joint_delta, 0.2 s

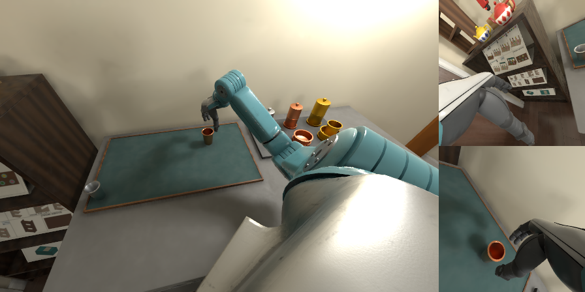R joints 23 39 14 109 28 -93 19, 493 -471 919, -1 -1 -100, 93 -37 0, 64, tips 15 7 124, 21 86 126, 4 87 126. L joints 64 50 -38 120 51 -97 47, 517 257 1022, 0 0 -100, -100 0 0, 96, tips 15 12 123, 21 -106 124, 4 -106 125. Torso joints 278. Base. Head -52 45. Camera 130 -64 1335, 44 -55 -71, -79 -62 0

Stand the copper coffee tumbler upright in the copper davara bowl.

R511487476476492528493500t500500500i500500500m500500500 L500500501500501500500500 B500500500 E500500
